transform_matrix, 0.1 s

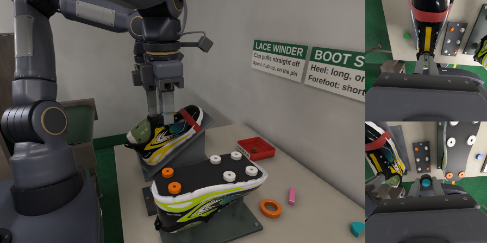R 356 44 1059, 0 0 -100, 0 -100 0, 31. L 354 203 1012, 0 0 -100, 0 -100 0, 12. Base. Camera 253 -378 1247, 29 86 -43, 95 -32 -2
right matrix: 1.000 0.005 -0.001 0.356 0.005 -1.000 0.000 0.044 -0.001 0.000 -1.000 1.059; gripper: 0.031
left matrix: 1.000 0.004 0.002 0.354 0.004 -1.000 -0.004 0.203 0.002 0.004 -1.000 1.012; gripper: 0.012
base: 0.000 0.000 0.000

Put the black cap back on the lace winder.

right gripper: 0.000
left matrix: 1.000 0.004 0.000 0.354 0.004 -1.000 -0.002 0.204 0.000 0.002 -1.000 1.011; gripper: 0.009
